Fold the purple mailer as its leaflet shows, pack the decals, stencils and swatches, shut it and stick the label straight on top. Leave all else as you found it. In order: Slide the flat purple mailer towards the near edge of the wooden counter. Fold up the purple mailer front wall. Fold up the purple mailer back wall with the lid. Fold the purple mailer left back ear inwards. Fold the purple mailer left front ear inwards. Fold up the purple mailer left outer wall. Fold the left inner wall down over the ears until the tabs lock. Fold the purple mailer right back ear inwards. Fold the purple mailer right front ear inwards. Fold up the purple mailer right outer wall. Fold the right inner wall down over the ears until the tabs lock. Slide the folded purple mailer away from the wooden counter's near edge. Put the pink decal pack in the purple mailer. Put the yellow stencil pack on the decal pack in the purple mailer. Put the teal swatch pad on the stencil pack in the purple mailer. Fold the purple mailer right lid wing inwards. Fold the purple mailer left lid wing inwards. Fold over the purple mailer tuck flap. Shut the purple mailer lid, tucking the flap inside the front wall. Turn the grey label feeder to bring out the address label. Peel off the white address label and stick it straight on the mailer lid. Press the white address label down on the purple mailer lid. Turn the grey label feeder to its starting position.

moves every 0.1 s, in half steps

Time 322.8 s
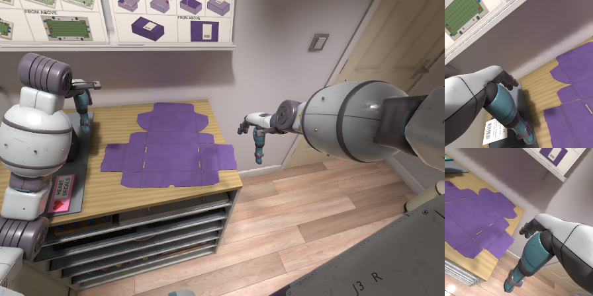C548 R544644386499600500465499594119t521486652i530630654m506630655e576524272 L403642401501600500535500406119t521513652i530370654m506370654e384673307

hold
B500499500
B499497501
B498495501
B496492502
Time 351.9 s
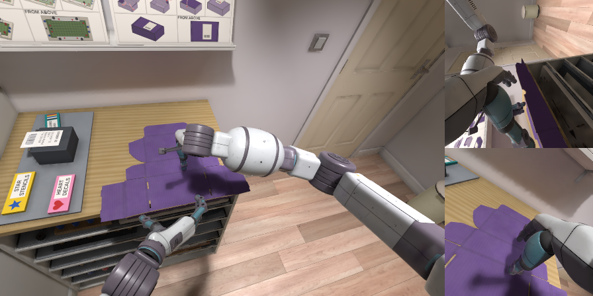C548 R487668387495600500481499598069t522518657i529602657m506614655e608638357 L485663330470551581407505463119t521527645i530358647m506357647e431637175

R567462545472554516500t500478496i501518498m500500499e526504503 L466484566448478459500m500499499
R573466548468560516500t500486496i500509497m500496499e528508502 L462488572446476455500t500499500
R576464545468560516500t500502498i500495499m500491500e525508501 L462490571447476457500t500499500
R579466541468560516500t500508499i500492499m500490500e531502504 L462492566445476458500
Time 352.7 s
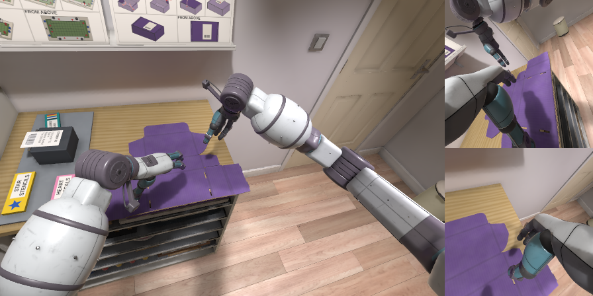C548 R513654402463590477547540579072t522511653i530604655m506601654e623635360 L473661353497598521429513431119t521526644i530357646m506356646e431637218

Rt500514499i500491499m500492499 L497500495
Rt499500500i500498500m500498500
Rt500501500i500497500
hold
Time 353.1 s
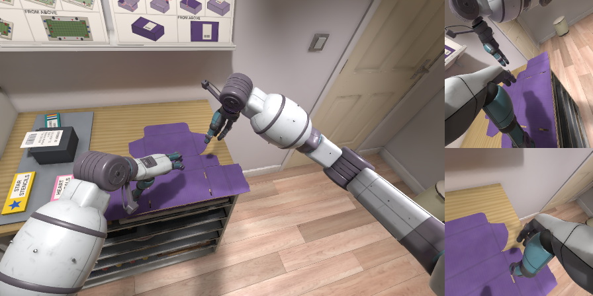C548 R513653401463590477548540578059t521518653i530598654m506597654e622635360 L472661352497598521429513431119t521527644i530357646m506356646e431637218

Rt500501500
hold
R502498499
R515492508493514504500e517486507 L494500510491496491500
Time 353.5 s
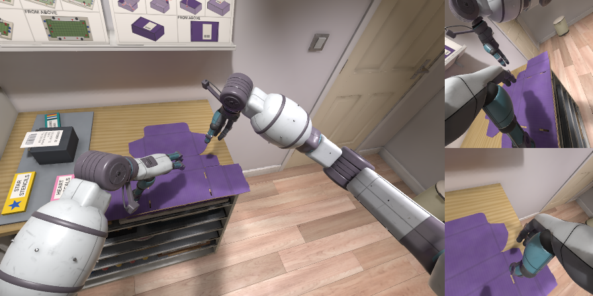C548 R513653402464590477548540578058t521519653i530597654m506597654e622635360 L472661352497598521429513431119t521527644i530357646m506356646e431637218

R537482520482532509500e536468513 L486504525479490481500
R559472533476546514500e558454518 L487532524479490484500
R571470538470554517500e572448518 L494564514487494491500
R553478525477540512500e553464512 L500580500
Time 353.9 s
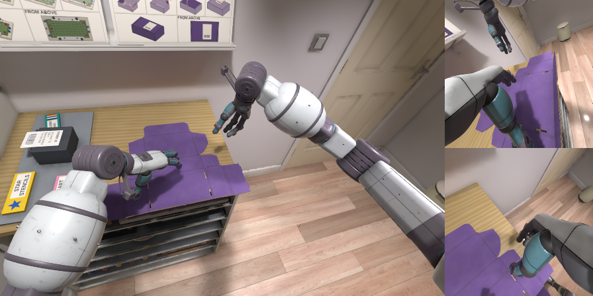C548 R523648407448582477564556553058t521519653i530597654m506597654e634626363 L471668356507599508435510425119t521527644i530357646m506356646e433639224

R522488509491516504500 L499572494
L500560487
L501542484
L504522487508500503500
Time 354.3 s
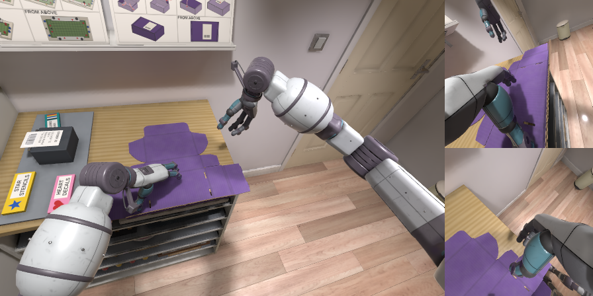C548 R525646408445580477566559546058t521519653i530597654m506597654e636624364 L471681353507599508435511425119t521527644i530357646m506356646e435644221

L504508491519500506500
L504502491527500509500
L504502489532500511500
R497500499 L502502490531500509500
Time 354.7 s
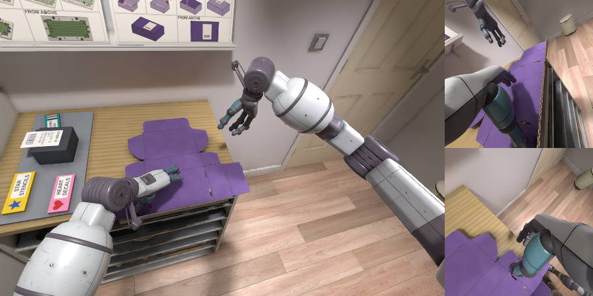C548 R526646408444580477566559546058t521519653i530597654m506597654e636624364 L472681352502597522434518427119t521527644i530357646m506356646e434647211

L501502493528500506500t501500500
L500502496520500504500
hold
hold
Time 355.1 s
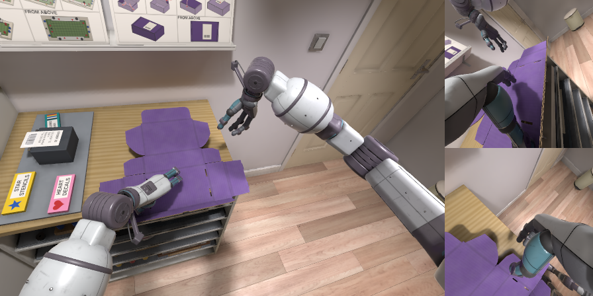C548 R526646408445580477566559546058t521519653i530597654m506597654e636624364 L472681351497592538433527430119t522527644i530357646m506356646e434649204

hold
hold
hold
R490538498497500504500e513496500
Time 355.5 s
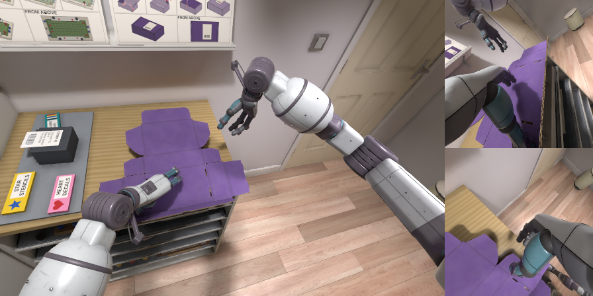C548 R526646408445580477566559546058t521519653i530597654m506597654e636624364 L472681351497592538433527430119t522527644i530357646m506356646e434649204

R479574495496500509500e516512496
R478588496494500510500e510534488 L501506502
R475586495493500513500e504544485
R465568493491498518500
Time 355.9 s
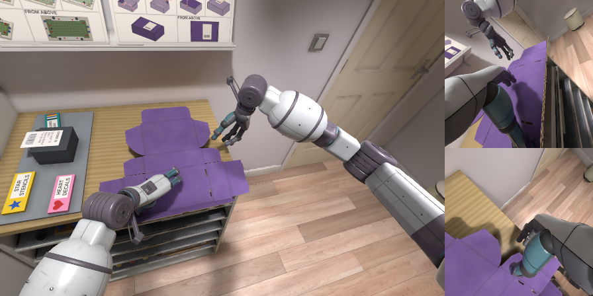C548 R521661407440576474563565544058t521519653i530597654m506597654e638630362 L472681352497592538433526430119t522527644i530357646m506356646e435648204

R458554487488498521500
R449534487485498528500 L500504500502502499500
R444522486482498531500e480550479
R445512487482496531500e478550478
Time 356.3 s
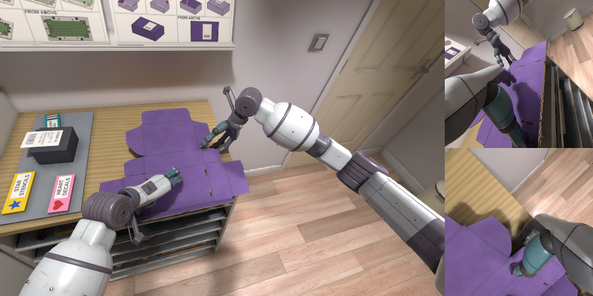C548 R509670404427558464547581536058t521519653i530597654m506597654e635639358 L472681351496592538433526431119t522527644i530357646m506356646e435648204

R447504488482496531500 L499506503496500497500
R451498491482498531500 L499510507479500495500t500499501
R455496491484498530500 L497512513462500492500
R473500496490498521500 L497514517455500491500
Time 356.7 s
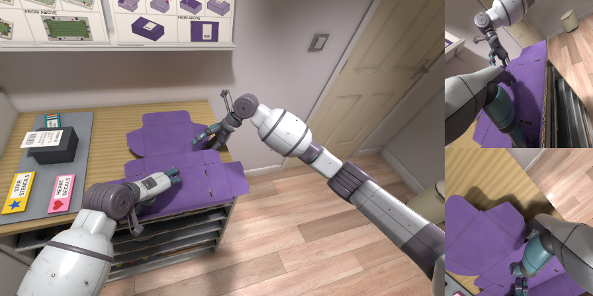C548 R498669401417535456526593526058t521519653i530597654m506598654e630647354 L472682352499597524434517427119t521527645i530357646m506356646e434647212

L496516515455498491500e505476585
L498516510468498498500t500499500
R499494498500502500500m500495499 L501518502484500504500
Rm500493499 L501526497489500505500
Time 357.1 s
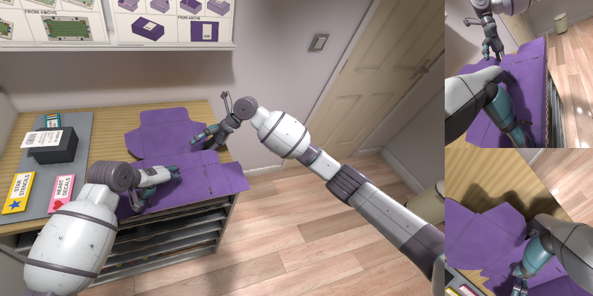C548 R497669401416531455522594524062t521519653i530598654m506603655e629649354 L471684353502600503434503425119t522526645i530357646m506356645e435643223

R498496496503500501500m500491499 L502526499490500507500m499501502
R501496488521496505500m500489498 L502526499490500507500t500501500
R504492478538492510500m500488498
R507490470547490513500m501487498 L501524497m499502503
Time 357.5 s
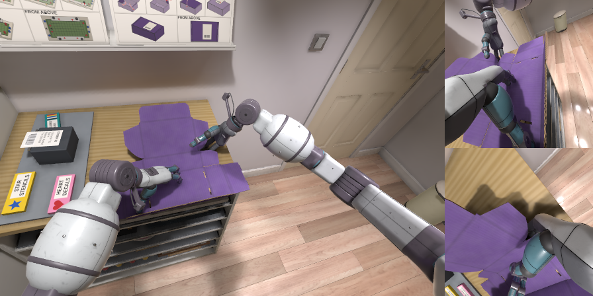C548 R498668398416535458518590539061t521519653i530597654m506602655e635651352 L471684353500600502435501424119t521527644i530357646m506356645e435643224

R507490470549490513500m500487498
R507496470551490513500m500488498e562516485 Lm499502503
R504500469551490513500m500489498e559516484 Lt500500499m499502503
R504504469548490512500
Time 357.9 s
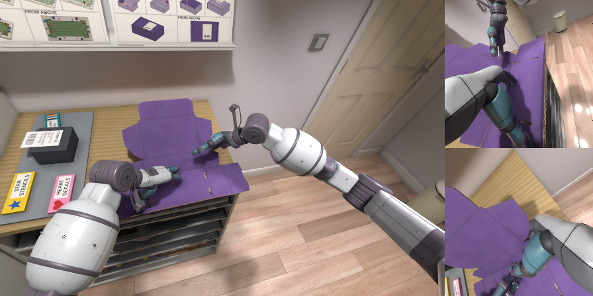C548 R500667392415542467506569572058t521519653i530597654m506596654e648654349 L471684353500600502435502424119t521527644i530357646m506356646e435643224

R505506466548490512500 Lt501500500m499502503
R504508467550490511500 Lt503500500
R503512470550490511500m499495499
R503516470549492509500m499496499e535530467 Lt501500500
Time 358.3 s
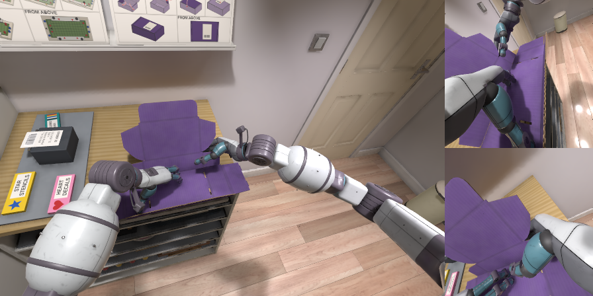C548 R501668388414545476497542591056t521519653i530597654m506594654e657660343 L471684353500600502434502424119t521527644i530357646m506356646e435644224

R501518470551492508500m499497499e531534464 Lt502500500m499503503
R501518470551492508500m500498499e526540458
R499522471551492508500i500500501m500499500e520548450
R498522474551492508500e514554444
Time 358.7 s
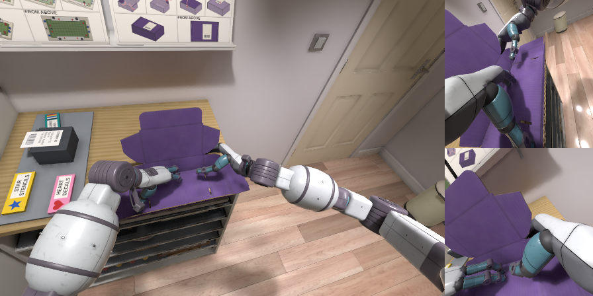C548 R503671382412546491490500600057t521519653i530598655m506594654e664668334 L471684353500600503434502425119t522527644i530357646m506356647e435643224

R497526477551494508500m500500501e508562436 Lt503500500
R498526479553494507500i501498500e502568428
R496528479548494507500m500501500e496568424
R496534487529496504500e492548444
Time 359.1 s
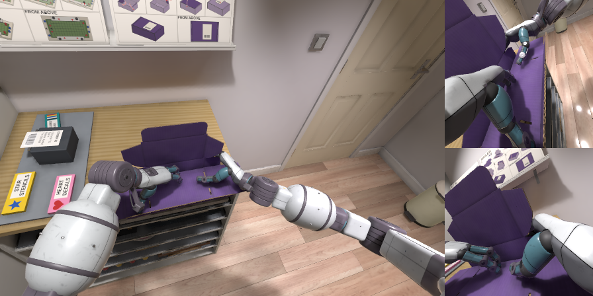C548 R503674379409542502487467593057t521519653i530598655m506594655e665680321 L471684353500600503434502425119t522527644i530357646m506356647e435644224

R496538496m500502500e492524470
R496536504497502499500m500502500 Lt503500500
R496538504492502497500i499499499 L500520500m499504502
R496532504m500501500 L500498500492500502500t503500501
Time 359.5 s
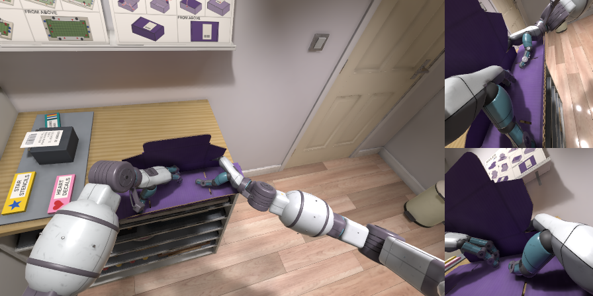C548 R503679378409541504486461591055t526522653i530597655m506598654e664683318 L471684353500600502434502425119t523527644i530357646m505356647e435643224

R496528504t494496500 L500476500494500501500
Rt492495500 L497474504496500502500t498500500m501503501
Rt489495500 Lt497500500m501499499
Rt487495500i500501500 L499500503t497500500m501498498
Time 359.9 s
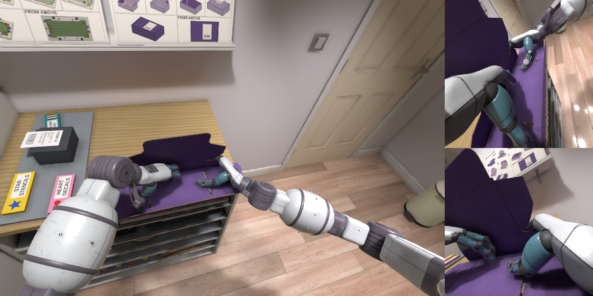C548 R503680378410543503486462591055t529521653i530596654m506598654e665681319 L472680353500600501434500425119t523527644i530357646m505359648e435642225

Rt486494500m500499500 Lm501497498
Rt485494500
Rt483494500
Rt482493499
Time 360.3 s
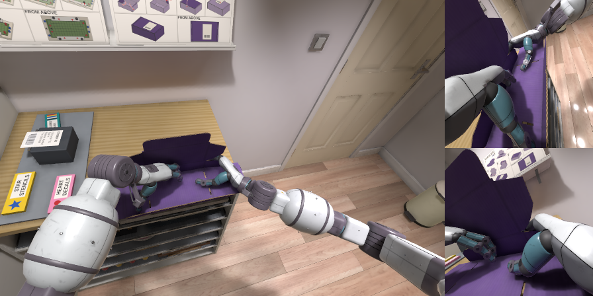C548 R503679378409542503486463592056t527521653i530597654m506598654e665681319 L472680353500600500434500425119t522527645i530357646m506357646e435642225

Rt481493499m500499500 L499504503
Rt481492499m500498500
Rt480492499
Rt479491498
Rt478491498
Rt478490498 L494486501t500496502i500504503m500504503
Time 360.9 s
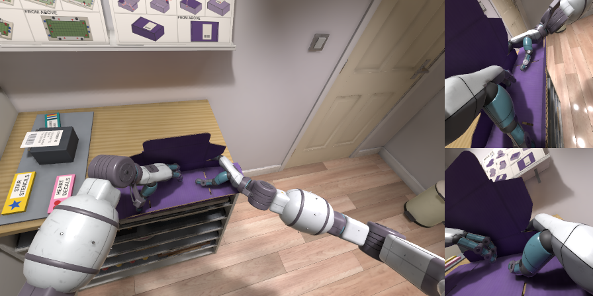C548 R503679378409541503486463592055t525521653i530597654m506597654e665682319 L472680353500600500434500425119t522527645i530357646m506357647e435642225

Rt477490497 L487456496t500493504i500508505m500507505
Rt476490497 L479434493500498500500t500490506i500511506m500510506
Rt476490497 L474434488499496498500t500491505i500511506m500510505
Rt475490497 L463448485498492496500t500492503i500510504m500511503e481468480
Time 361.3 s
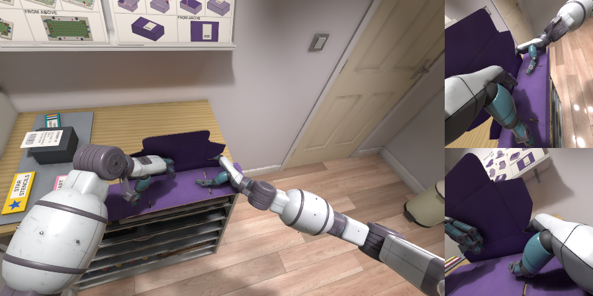C548 R503679378409541503486464592056t525521653i530597654m506597654e664682319 L468668350500600500435500424119t522517650i530368652m506367653e432637224

Rt475489497m500500501 L448468477497484495500t500492503i500511503m500510502
Rt474489497i500500501 L434486471496474493500t500492502i500509501m499510500
L424500464496468491500t500492501i500509500m499510500
Rt473488496m500500499 L420506466494468492500t500493501i500508500m500511500
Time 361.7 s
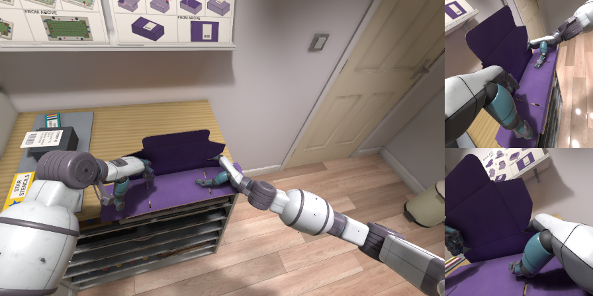C548 R503679378409541503487464592057t524520653i530598655m506598655e664682319 L455663344504600499450501414105t522507653i530382655m506381654e428633214

L426508472496466491500t500493500i500509500m500511500
Rt473488496 L436510483496466493500t500491500i500510500m500511500
Rt472488496i501500500m500499500 L449512496497466495500t500490500i500511500m500510500
Rt472487496 L462514510497466495500t500490500i500510500m500510500
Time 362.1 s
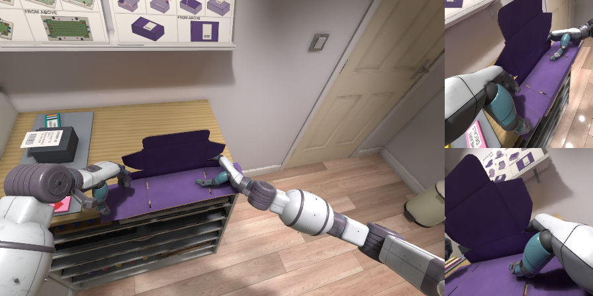C548 R503678378409540503487464592057t523520653i530597655m506598654e664682318 L441665339512599498477501403078t522494654i530396655m506396654e427631205

L475518521499466494500t500490500i500504500m500505500
Ri500499499 L480518528500464496500t500490500i500504500m500505500e500502500
Rt472486496 L481518530500464496500t500502500i500501500m500501500e500502504
L481518530500466496500t500496500i500507500m500504500e504506507
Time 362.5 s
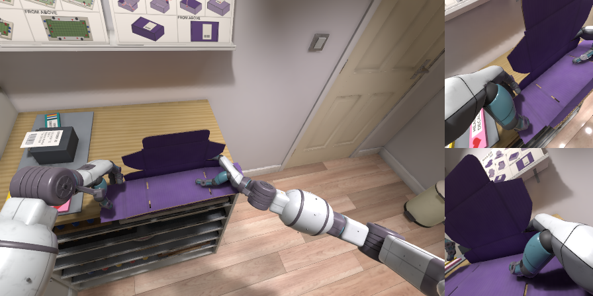C548 R503678378409540503487464593056t523520653i530596654m506597654e664682318 L437668345516599501503500400066t521488654i530401655m506402655e427632205

L481518530500466496500t500500499i500501500m500501500
Rt473485496 L481518530500468496500t500496500i500501500
Ri500501500 L483522529500472496500t500499500
L487524529500478496500t500490499i500507499m500503499
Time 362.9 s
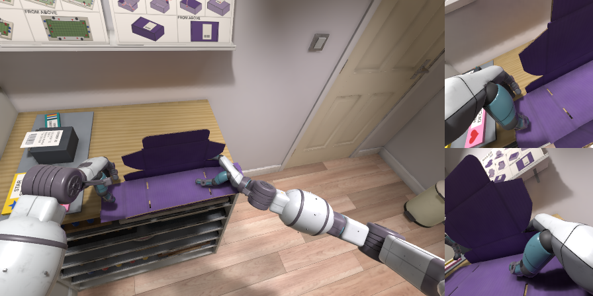C548 R503678378409540503487464593057t523520653i530597654m506597654e664682318 L434671351520598505526500403061t522484653i530403655m506403654e428634208

Rt473484496 L492524529501486497500t500499500i500500499m500499500
Rt474484496 L495524530501494497500t500499500i500498500m500499500
Ri500500501 L497526530503500496500
Rt474483496 L498522523
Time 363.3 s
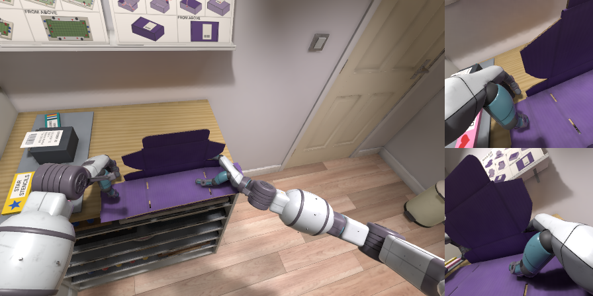C548 R503678378409540503487464592057t523520653i530598654m506597654e664682318 L433675356522597507530500405058t521481653i530403655m506403654e430638213

hold
Rt475483495 L498504505
Rm499500500
Ri499500500
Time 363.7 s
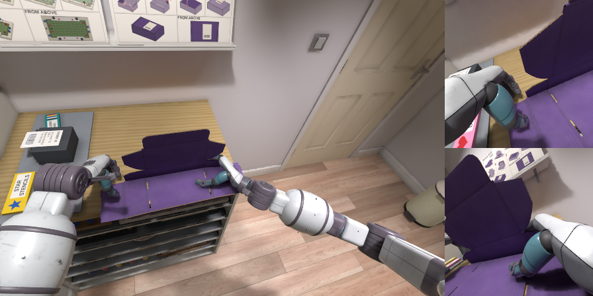C548 R503678378409540503487464592058t523519653i530598655m505597654e664682318 L433676357522597507530500404058t521481653i530403655m506403654e431638214

hold
Rt475486496
R497534504498500492500t475487496i500499499
R498536505488500490500t475488496m501500500
R498538505486500489500
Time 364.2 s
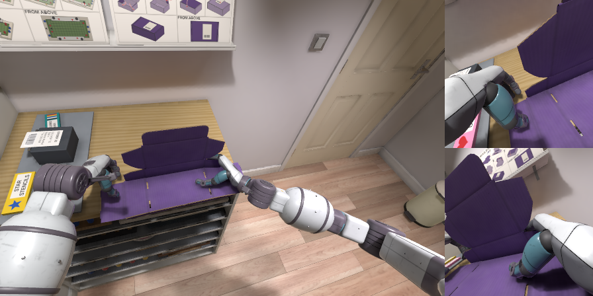C548 R503679378409542500486470594057t523519652i529597654m505597654e665679322 L433676357522597507530500404058t521481653i530403655m506403654e431638214

R498538505486500489500t475489496i501500500
Rt475490496
Rt475491496
Rt476492496
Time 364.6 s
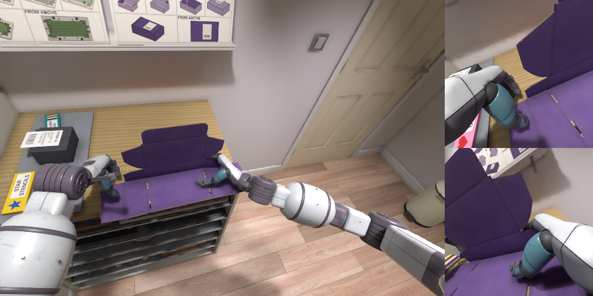C548 R503679379411546498485477596058t522519652i530597654m506597654e665676326 L433676357522597507530500404058t521481653i530403655m506403654e431638214

R499536503t476492496
Rt476493496
R498534505t476494496
R499534507t476495496
R499534507
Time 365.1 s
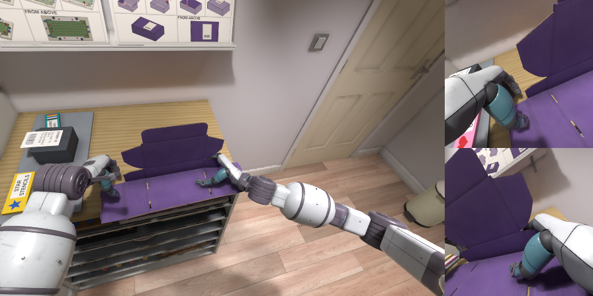C548 R502679379411546498486477596059t522518651i530597654m506597654e665675326 L433676357522597507530500404058t521481653i530403655m506403654e431638214

Rt476498496
Rt476499497
Rt477500497
R499534507t476495497i500505500m500504500
R497534513t476490497i500508500m500509500
R498532519t476488497i500508500m500511500
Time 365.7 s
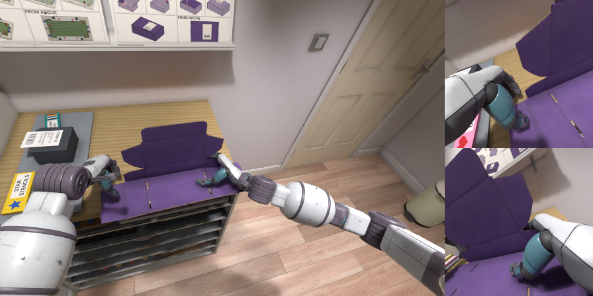C548 R502679379411546497485477596065t521517652i530602654m506602654e665675327 L433676357522597507530501404058t521481653i530403655m506403654e431638214

Rt476489497m500508500
R498534510502500499500t476491496m500505500
Rt476493496m500502500
R500536504504500498500m500500501
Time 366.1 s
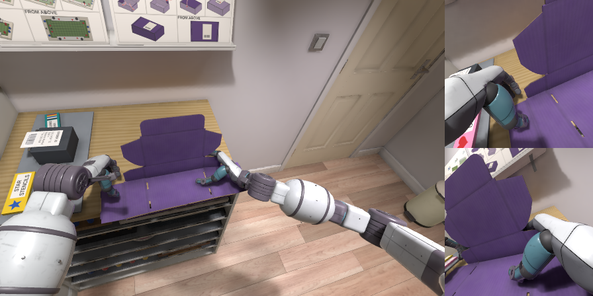C548 R502679381411546497485478596076t521511652i530606654m506610654e664674328 L433676357522597507530500404058t521481653i530403655m506403654e431638214

Rt493500500i500497500m500499500
Rt499503501i500495500m500498500 L501504506499500498500
Rt499503501 L512504514502498490500
Rt497502500 L522506522504496482500
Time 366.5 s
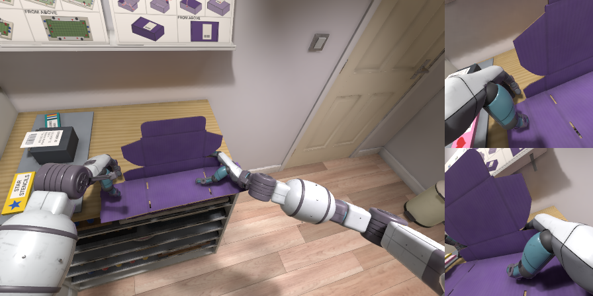C548 R503680381412548497484478596071t527514653i530602654m506609655e665673328 L435676358525597508530500405058t521481653i530403655m506403654e431639215

Rm500499500 L528508520507496479500
L529508508508498480500
L524508486
Rt493499500i500501500 L518506469502498495500e492496462
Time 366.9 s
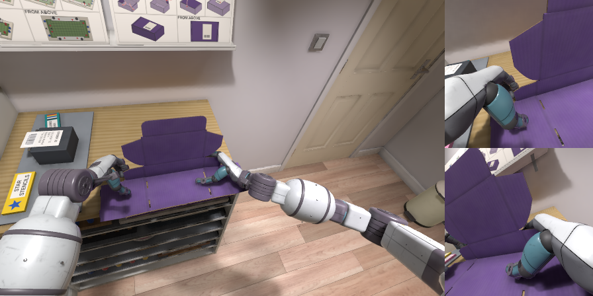C548 R503680381412548497484477596071t529514653i530601654m506609655e665673328 L442677359536592513532501405058t521481653i530403655m506403654e432642213

Rt493498500i500502500 L519502462499494494500
Rm500501500 L526504462498490492500i500501500
Rt493497500i500502500 L534504470500486491500i500502500
L540506478501482488500
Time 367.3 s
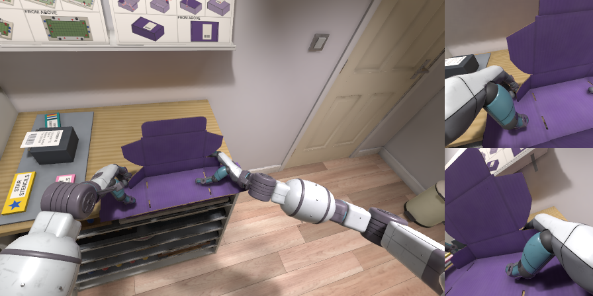C548 R503680381412548497484477596073t529513653i530603654m506609655e665673328 L448676351540590516539499408059t521481653i530401655m506403654e431642203

L543506487502482486500i500503500
Rt492497500 L547506496502482486500
L547508505504480491500
L549506513509478496500i500503499
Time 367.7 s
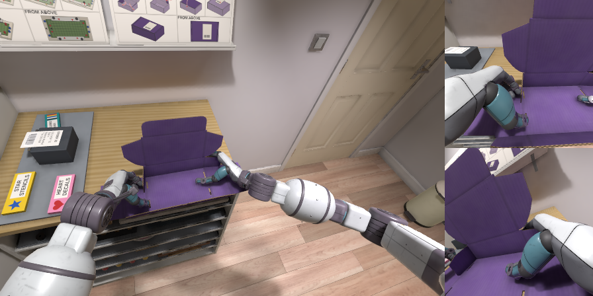C548 R503680381412548497484477596073t529513653i530604654m506610655e665673328 L458677349544586525552497415058t521481653i530403655m506403654e433646199

L548506521509476500500
Rt492497500 L545504527510476506500
L540506531511476513500i501500500
L534508532512476514500e533548530
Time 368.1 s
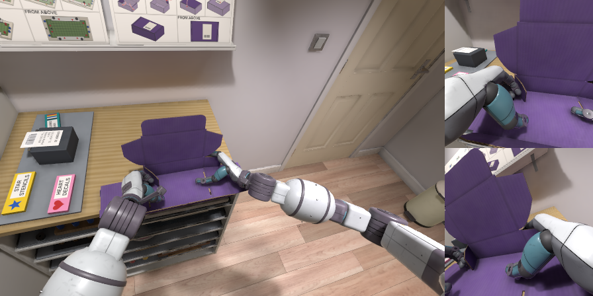C548 R503680381412548497484477596074t529513653i530604654m506610655e665673329 L466677353537585537565505425057t521481653i529405654m506403654e439655202

Ri500501500 L526508534514478515500i501499501e533546530
L520510530514482515500
L510510520507490510500i500498501
L501506511502496504500
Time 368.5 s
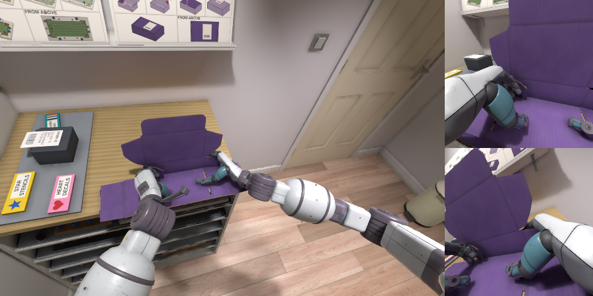C548 R503680381412548497484477596074t529513653i530605654m506610655e665673329 L471677360522583551575519437058t521481653i530404655m506403654e445664207

hold
hold
hold
Li500498499
L491502496496506497500
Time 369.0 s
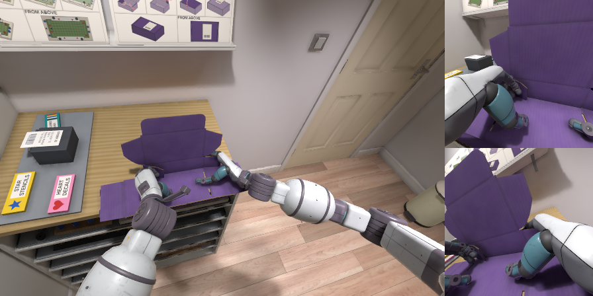C548 R503680381412548497484476596074t529513653i530605654m506610655e665673329 L471677360521583551576519437058t521481653i530404655m506403654e445664207

L479500481490516489500
L470498472486522485500
L465498470486524485500
L465498475487524487500
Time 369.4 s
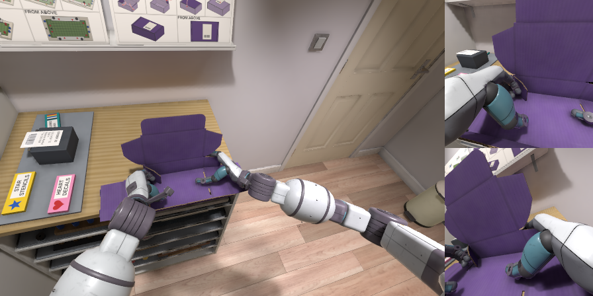C548 R503680381412548497484476596074t529513653i530605654m506610655e665673328 L467677354534585540567507426059t521481653i530402654m506403654e438655202

L463498480488522490500i500500501
L462500486490520494500i500501500
L459502489491520496500i500501500
L455502491491520500500
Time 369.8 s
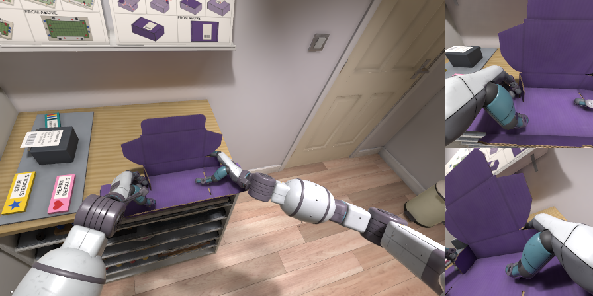C548 R503680381412548497484476596074t529513653i530605654m506610655e665673328 L459677350544586526554498416058t521481653i530403654m506403654e433646199

L453500495494518505500e485468501
L451500491493512513500e487470500
L451496482490504516500e487472496
L456496470487498520500
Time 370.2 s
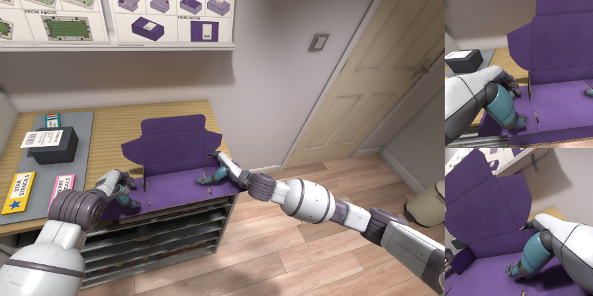C548 R503680381412548497484477596074t529513653i530605654m506610655e665673328 L450676347540590518546497411058t521481653i530403654m506403654e430640199

L458492461484490526500
L466492450486488525500
L481494445490492521500
L498502447495498512500
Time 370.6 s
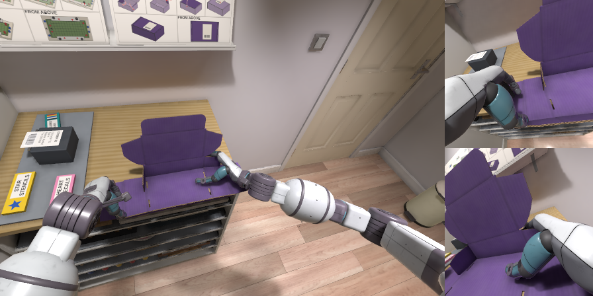C548 R503680381412548497484477596074t529513653i530605654m506610655e665673329 L442675335521597511553498415058t521481653i530403654m506403654e427634192

L520508459504504500500
L537514479510506488500
L543516501514502479500
L530514523510498479500
